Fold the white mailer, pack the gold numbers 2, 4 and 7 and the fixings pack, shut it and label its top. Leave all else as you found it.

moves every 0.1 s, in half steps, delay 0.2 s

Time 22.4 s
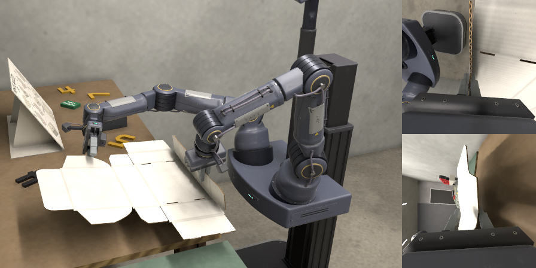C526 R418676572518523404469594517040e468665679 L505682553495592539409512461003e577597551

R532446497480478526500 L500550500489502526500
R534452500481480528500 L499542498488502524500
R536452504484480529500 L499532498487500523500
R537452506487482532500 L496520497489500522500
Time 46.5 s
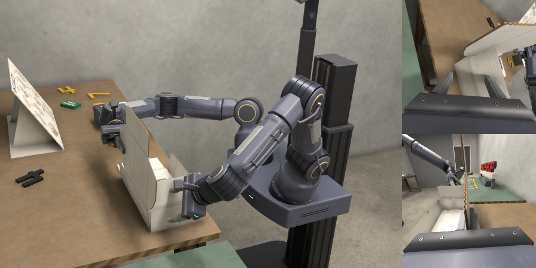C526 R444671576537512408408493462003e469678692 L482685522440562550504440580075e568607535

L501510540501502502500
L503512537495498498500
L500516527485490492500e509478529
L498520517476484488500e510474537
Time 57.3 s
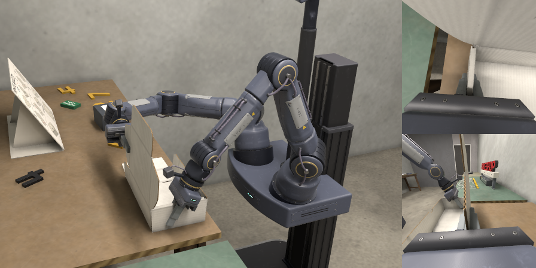C526 R448671578536513408408493463003e470677696 L479705528455587482462500593009e556600565

hold
hold
hold
hold
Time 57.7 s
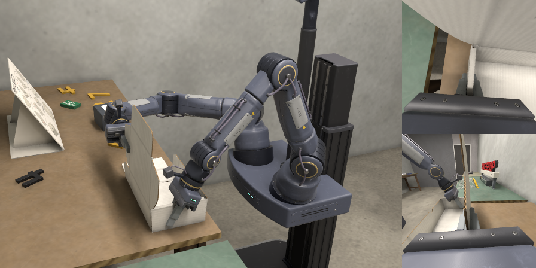C526 R448671578536513408408493463003e470677696 L479705528455587482462500593009e555600565

hold
hold
hold
hold
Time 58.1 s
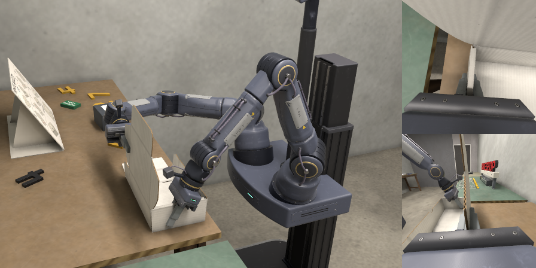C526 R448671578536513408408493463003e470677696 L479705528455588482462500593010e555600565

hold
R503504496500500500490 L502526499497498504510
L502526499497498504504
hold
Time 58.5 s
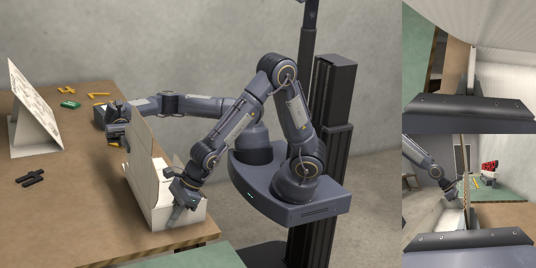C526 R448671578536513408408493463003e470677696 L479705528455588482462500592010e555600565

hold
hold
hold
hold
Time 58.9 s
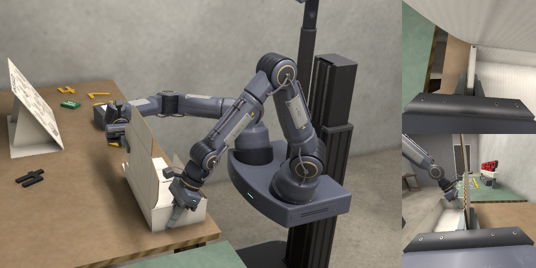C526 R448671578536513408407493463003e470677696 L480705528456588482462500592014e555600565

hold
R503504496501498502528
L499520498
L499518498
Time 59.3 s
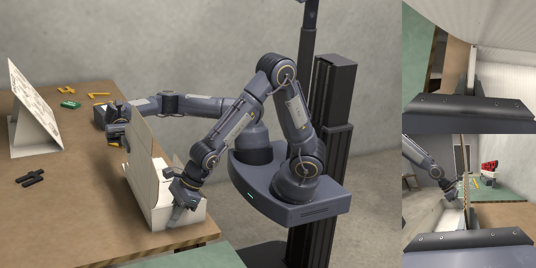C526 R448671578536513408407493463003e470677696 L480705528456588482462500592014e555600565

L499516498
L499514498
R498500505503500501500 L500512500498500505500
R490492528512502501500e503480514
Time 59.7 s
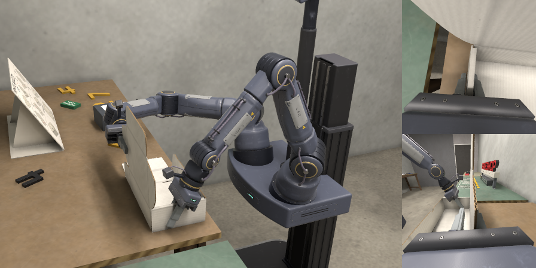C526 R448672578537514408408493462021e470678695 L480705528456588481461500592014e555600566

R480484553522502502500e508452525
R474480568527504504500
R475482569528502506500 L502514499
R477480568527502504500
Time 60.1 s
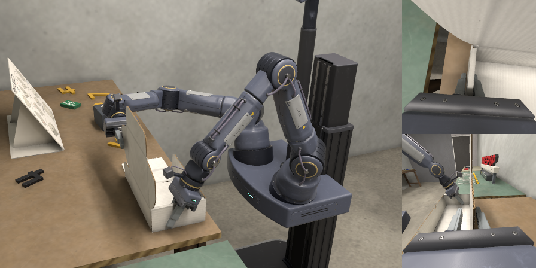C526 R445670585536524410407496462031e471673698 L479705528455588482461500592014e555600565

R478482561526502502500
R486488539517502502500
R496498513
R501504502
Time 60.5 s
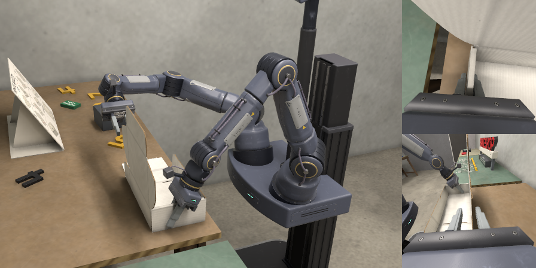C526 R440665599533541415407500464031e474659703 L479705528455587481461500592014e555600565

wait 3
R501502497
hold
R501502497
hold
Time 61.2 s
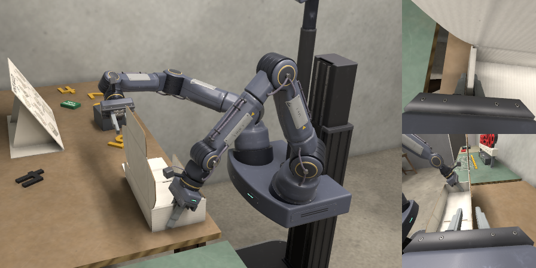C526 R440665599533542415407500464031e474657703 L479705528455588481461500592014e555600565

hold
R541516519520500508469
R583532538537500515500e543436552
R605538549546500519500e558416555
R601540547548500518500e562412540
R602538535548500522500e565402520
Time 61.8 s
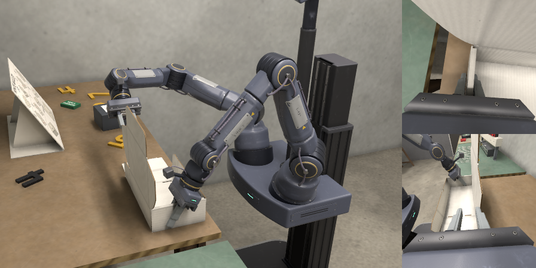C526 R448668603530554421407500464031e479651708 L479705528455587481461500592014e555600565

R599540521545502526500e565400500
R600542506543504531500e568396478
R602542496544504536500e566396459
R597542492541504535500
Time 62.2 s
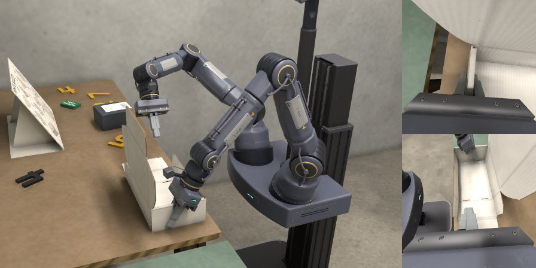C526 R468676610518580443407496465000e492632714 L479705528455588481461500592014e555600565

R587544493535504533500
R563556496526504525500
R535570498516502514500
R511580499507502505500
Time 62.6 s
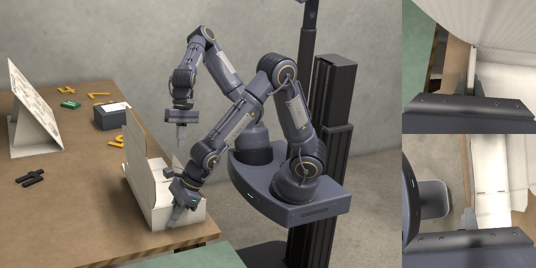C526 R488685610494595469408483465000e504612703 L479705528455588481461500592014e555600565

R496578500e457524478
R475556504500500500500
R457532504
R446512501
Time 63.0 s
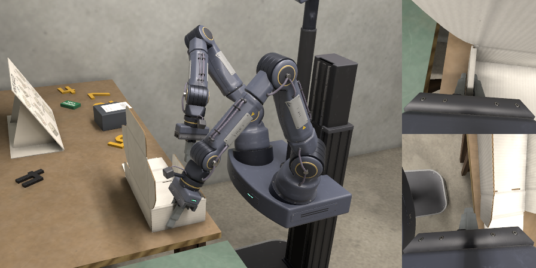C526 R492700609487596476409479465000e500612695 L479705528455588481461500592014e555600565

R443504494501500497500
R446502483504500491500
R450500474507500487500
R458498463507500483500
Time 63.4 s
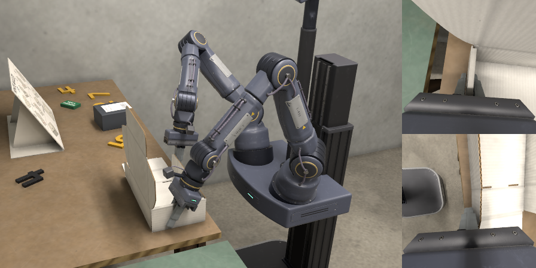C526 R482704609488596476409480465000e494617695 L479705528455588481461500592014e555600565

R469494458506500481500
R479488450505500484500
R488482447505500488500e470528448
R501480445503500494500
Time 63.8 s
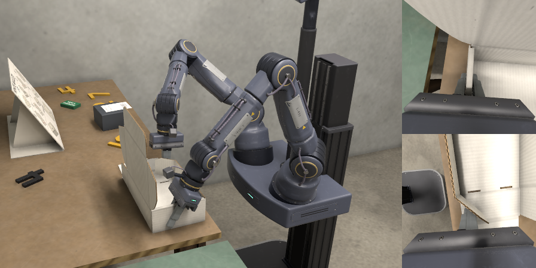C526 R473703603500598481407493464000e485625688 L480705528455588481461500592014e555600565

R512480444501500497500
R525486449
R534494453
R543498462
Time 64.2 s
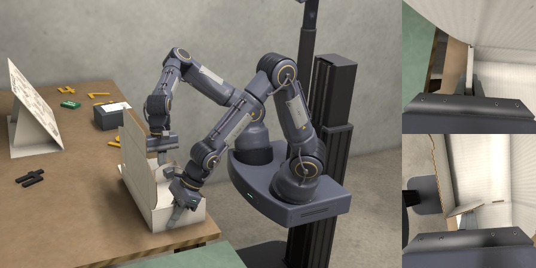C526 R472699592506599484407500463000e481629677 L480705528455588481461500592014e555600565

R548500471
R544500481
R536502490
R521502498
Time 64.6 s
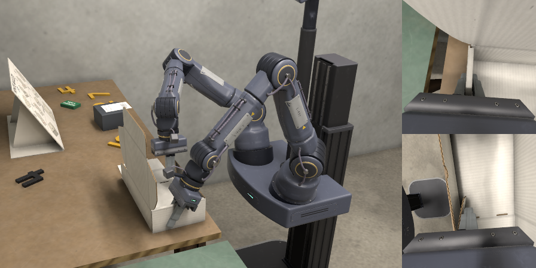C526 R479698584506599484407500464000e482628670 L480705528455588481461500592014e555600565

hold
hold
hold
hold
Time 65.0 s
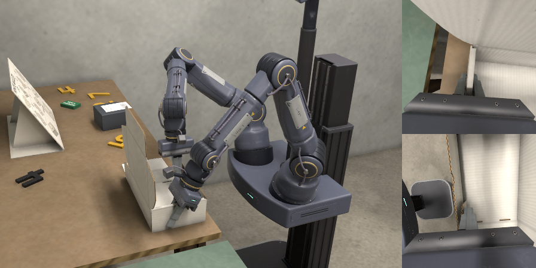C526 R485698582506599484407500464000e483626669 L479705528455588481462500592014e555600565

R500500500 L502512499
R488488502 L502506499
R474474507 L502500499
R465462511e499500516 L503494501
R465458516 L505492502497502504500
R464454521 L508490503499504503500
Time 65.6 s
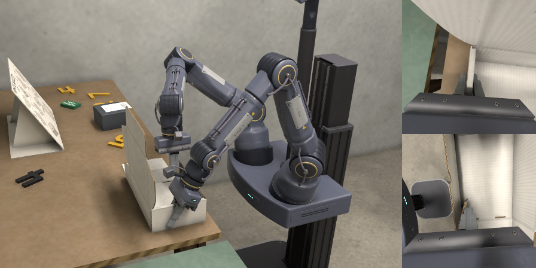C526 R482695583506598484407500464000e483626669 L480705528455587481462500592014e556600565

R467454524 L510490502
R482472516
L503498501
hold
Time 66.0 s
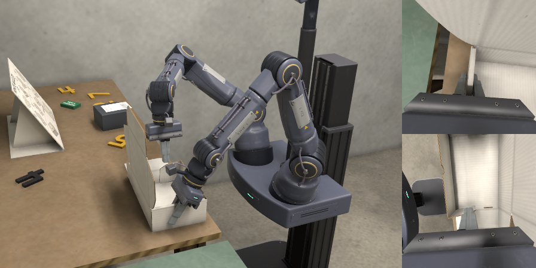C526 R475686586506598484407500463000e484625673 L481703528454587482463500593014e559598565

hold
hold
hold
R501500502
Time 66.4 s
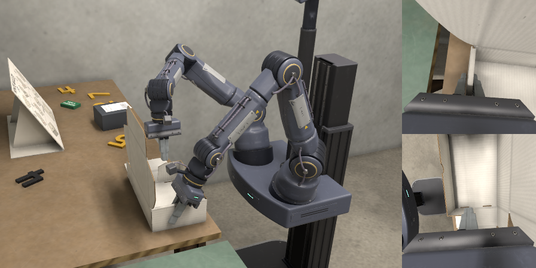C526 R474685587506598484407500464000e484624674 L481702528454587482463500593014e559598565

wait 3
R466502529483500493500 L501502502500502500486
R429502555468500487500
R407504573463500485500e485548609 L501500502
R407504564463500485500e483560592
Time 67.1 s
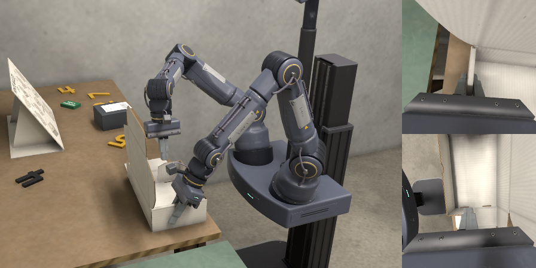C526 R471684589508598480407500463000e484625677 L481703528454587482464500593014e559598565

R406516549472500490500e479564559
R407528528481500494500
R412542508492500497500
R422550493497502499500
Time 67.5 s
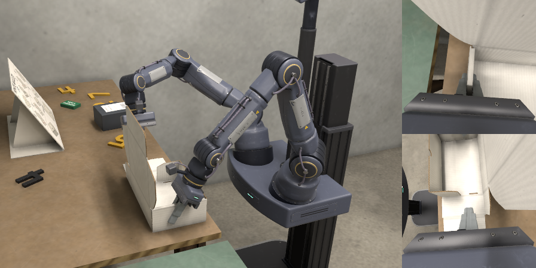C526 R454685601517589459407500464000e480636695 L481702528454587482464500593009e559598564

R451548476
R482544466
R515530468498500505500
R534518478497500511500
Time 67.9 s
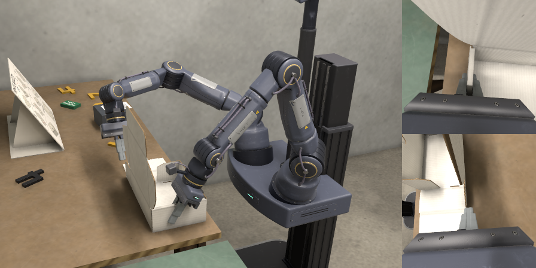C526 R436695601519586453407500464000e474647690 L481702528454587482464500593009e559598564

R545504492492500520500
R552502500490500528500
R556500503488500533500e534462557
R556502495490502537500e537454541
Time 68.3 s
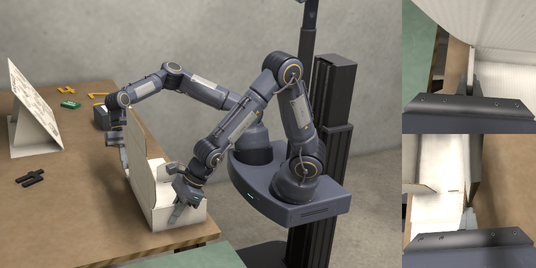C526 R441699596512586451407493464000e475645692 L481702528454587482464500593009e559598564

R552502487496504536500
R551502478502504538500
R545502470507506535500
R540500464509508531500
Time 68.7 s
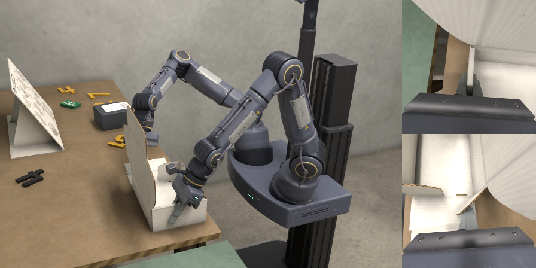C526 R451699595489583445412467467000e482635700 L481702528453587483465500594009e560598564

R531498457511510526500
R522498452511510521500
R512500446510510515500
R503500444509508509500
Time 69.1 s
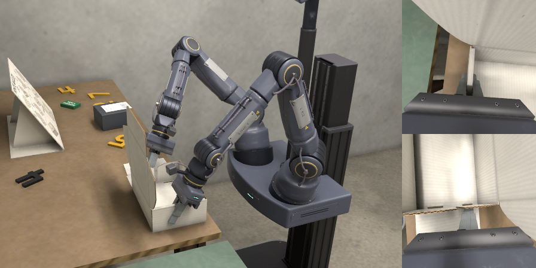C526 R459699588468581451420450468000e489620687 L481702528454587482464500593009e559598564

R493500447509508504500
R487500453509506504500
R482500462506506503500e483522455
R482502473505504502500e486520469
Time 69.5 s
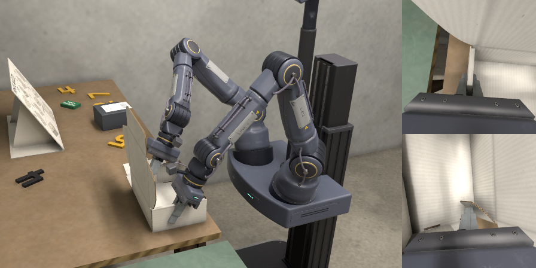C526 R460699577459582460422446470000e488619672 L481702528454587482464500593009e559598564

R489502488
hold
hold
R500500500
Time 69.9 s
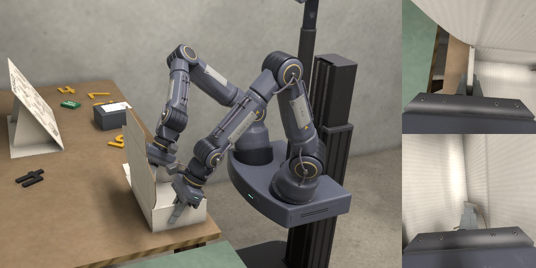C526 R456699571457583465422446469000e486623664 L481703528454587482464500593009e559598565

hold
hold
hold
hold
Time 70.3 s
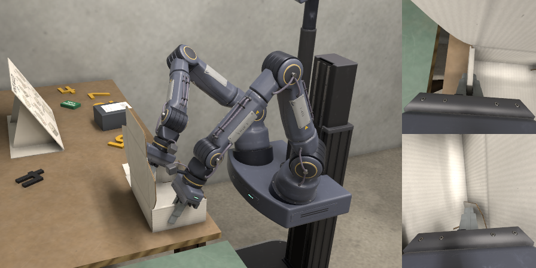C526 R456699571457583464422446469000e486623664 L481702528454587482464500593009e559598565

hold
R501498502
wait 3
R514480518497494499500
R525458534494486497500
R529440543494476492500
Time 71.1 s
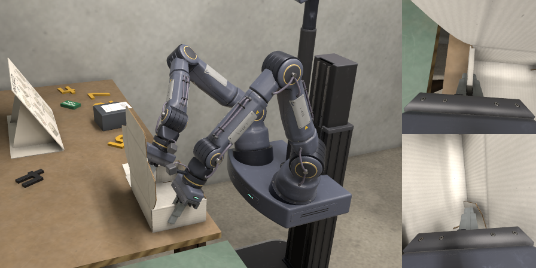C526 R456699571457583464422446469000e486623665 L481702528454587482464500593009e559598565

R525436543494470488500
R514442544492480484500
R504452547486498478500 L503500501501500502500
R495466546482526471500 L502500499504500503500
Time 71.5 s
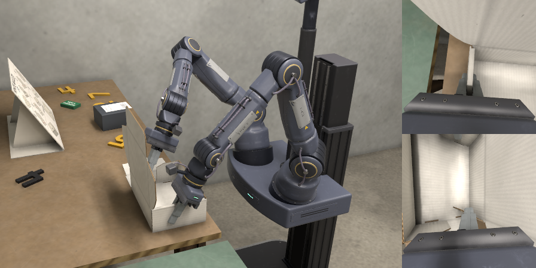C526 R461688578467583455424448460000e490618679 L481702528454587482464500593009e559598565

R487478548480548465500e522492547 L502500499505500502500
R481486546479560464500 L502500499506500503500
R479488547479562464500 L502500499506500503500
R479488547479562464500 L502500499506500503500
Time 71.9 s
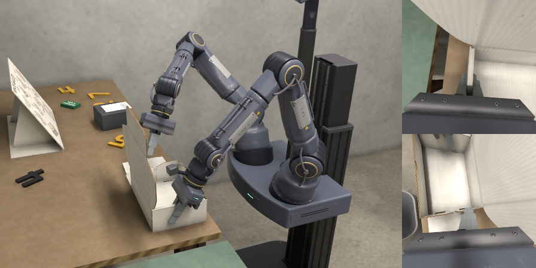C526 R460680588476583449411460478000e494617692 L481703528453587484464498593009e560598563

R479488547478564462500 L502500499505500502500
R479488547479564464500 L503500501505500502500
R479488547479564464500 L503500501506500503500
R481488546479562464500 L502500499506500503500
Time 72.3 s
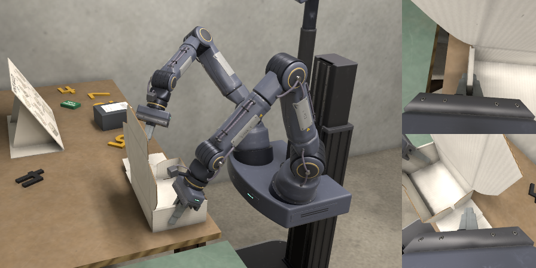C526 R456677597474581448404482520000e501613698 L481702527452587487464494593009e561599560

R479490547479560464500 L502498499506500503500
R478496552479552468500e525494523 L502498499506500503500
R476506558480544470500 L502500499506500503500
R475522565481524476500 L502502499508500503500
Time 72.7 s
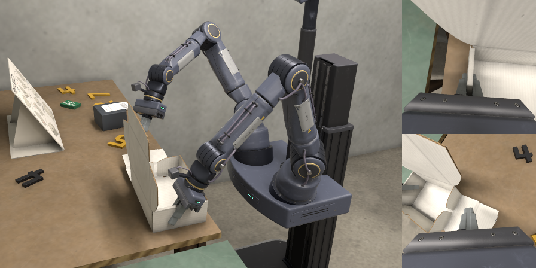C526 R451675607472580448426517565000e509609702 L481702527450586491464490593009e563599557

R474534570480506483500 L502500499511498503500
R471546578481496490500 L502500499512500505500
R472546576481492494500 L502500499509500504500
R481530550487492496500 L504500498506500503500
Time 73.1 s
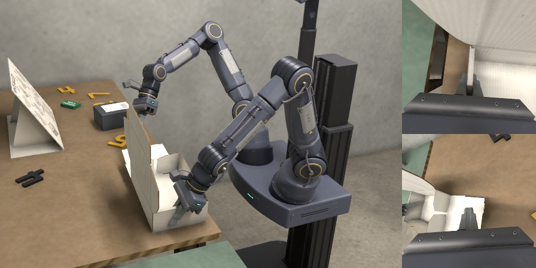C526 R445678621475577442446539574000e511612710 L481702527449586495464484592009e564600553

R494512519
hold
hold
hold
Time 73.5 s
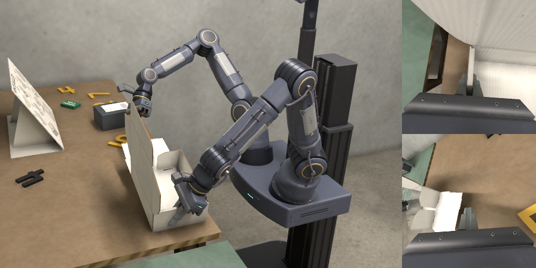C526 R441684631481572433444548568000e508621720 L482702527447585499464479591009e566600550

hold
R505528493e488512502
R509554482e476520501
R514556470e471518492
R516536462e477506483
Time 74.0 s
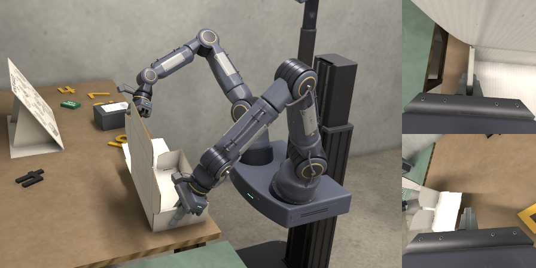C526 R441686631481572434444547568000e508621720 L482702527447585499464479591009e566600550

R519518459e483496477 L500500500499500498500
R517506459e487490475 L501500502495500498500
R514500470e493490481 L500502504489500497500
R511498478e495492487 L501502506486500494500
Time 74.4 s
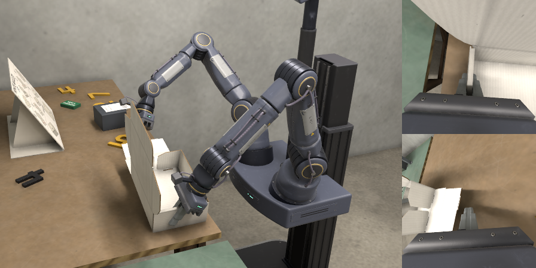C526 R444695623481572434444548568000e503623717 L481702527447585498464479591009e566600551

R510498481e496494488 L498500513486502494500
R509496482e497496490 L498500513487502496500
R509490482 L497502511487502496500
R509482479 L498500510489502497500
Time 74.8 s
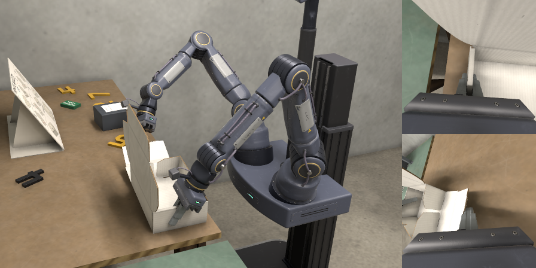C526 R446694619481572434444547568000e502621714 L481702527451586489463491593009e562599558

R513470473 L500500504495500498500
R515460468
R516456462
R515460465
